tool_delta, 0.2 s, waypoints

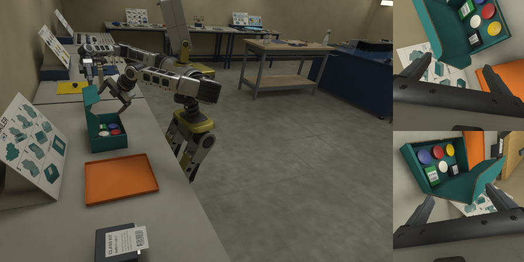R -503 470 1202, 32 65 -69, 27 -76 -59, 105. L -331 445 955, -60 76 24, 71 65 -28, 105. Base. Camera 708, 4 50 86, 100 -9 0

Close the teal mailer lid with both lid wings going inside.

R499500500 L465498509514546546500 B499500500
